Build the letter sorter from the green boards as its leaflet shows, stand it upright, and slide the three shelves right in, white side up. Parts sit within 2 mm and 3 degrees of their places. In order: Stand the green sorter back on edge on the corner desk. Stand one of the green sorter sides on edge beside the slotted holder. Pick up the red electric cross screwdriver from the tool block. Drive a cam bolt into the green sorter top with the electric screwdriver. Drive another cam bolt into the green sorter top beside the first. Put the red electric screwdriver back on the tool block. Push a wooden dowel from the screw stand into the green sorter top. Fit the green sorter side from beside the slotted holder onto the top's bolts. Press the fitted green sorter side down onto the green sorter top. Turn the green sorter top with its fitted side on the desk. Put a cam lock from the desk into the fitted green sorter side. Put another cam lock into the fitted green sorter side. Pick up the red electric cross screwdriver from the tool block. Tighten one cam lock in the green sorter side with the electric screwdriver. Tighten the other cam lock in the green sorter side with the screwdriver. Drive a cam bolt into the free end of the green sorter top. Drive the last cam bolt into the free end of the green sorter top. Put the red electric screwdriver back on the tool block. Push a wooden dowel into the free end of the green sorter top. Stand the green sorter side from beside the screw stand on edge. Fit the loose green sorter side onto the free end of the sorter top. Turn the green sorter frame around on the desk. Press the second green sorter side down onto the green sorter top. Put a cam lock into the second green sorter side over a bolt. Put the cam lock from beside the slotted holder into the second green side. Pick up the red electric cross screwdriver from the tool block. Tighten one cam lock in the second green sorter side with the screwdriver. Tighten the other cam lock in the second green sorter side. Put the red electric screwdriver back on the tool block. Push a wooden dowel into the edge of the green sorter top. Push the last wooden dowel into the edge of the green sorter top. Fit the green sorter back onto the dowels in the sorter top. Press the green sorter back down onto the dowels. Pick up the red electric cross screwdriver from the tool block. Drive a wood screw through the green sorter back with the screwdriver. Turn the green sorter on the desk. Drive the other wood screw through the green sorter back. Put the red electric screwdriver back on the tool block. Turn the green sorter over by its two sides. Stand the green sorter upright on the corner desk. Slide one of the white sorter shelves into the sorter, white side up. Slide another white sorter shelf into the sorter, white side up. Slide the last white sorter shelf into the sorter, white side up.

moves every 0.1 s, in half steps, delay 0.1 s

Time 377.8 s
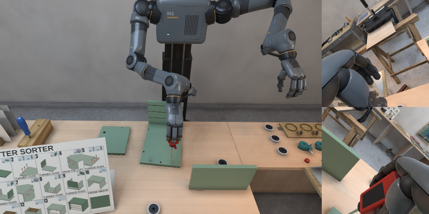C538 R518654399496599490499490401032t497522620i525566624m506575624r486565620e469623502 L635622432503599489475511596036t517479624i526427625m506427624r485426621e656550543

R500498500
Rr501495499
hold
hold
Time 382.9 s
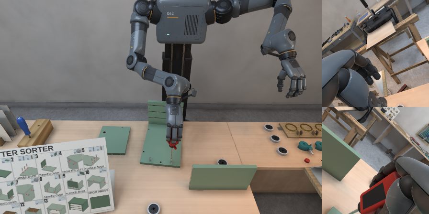C538 R518655398496599489500489401032t496522620i525565623m506575624r486566621e469624502 L635622432503599489475511596036t517479624i526427625m506427624r485426621e656550543

hold
hold
hold
hold
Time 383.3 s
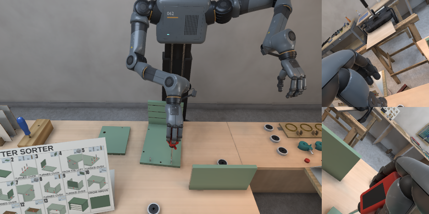C538 R518655398496599489500489401032t496522620i525565623m506575624r486566621e469624502 L635622432503599489475511596036t517479624i526427625m506427624r485426621e656550543

hold
R497512500
R497516500t521544485
R498522501
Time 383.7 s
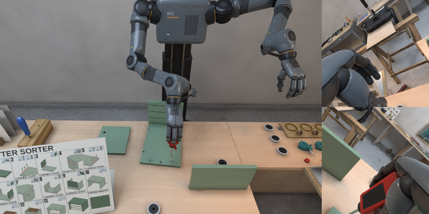C538 R517655398496599489500489401032t496522620i525565623m506575624r486566621e469624502 L635622432503599489475511596036t517479624i526427625m506427624r485426621e656550543

R498528501
R498532501
R497534500t524545483i498478491m500484496
R497536500
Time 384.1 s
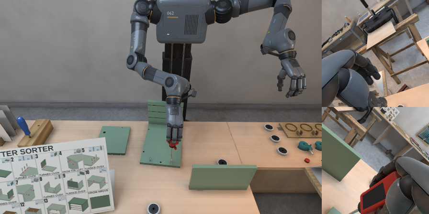C538 R518655398495599488500488401032t496522620i525565623m506575624r486566621e469624502 L636621433503599489475511596036t517479624i526427625m506427624r485426621e656550543

hold
R497538500
hold
R496538501
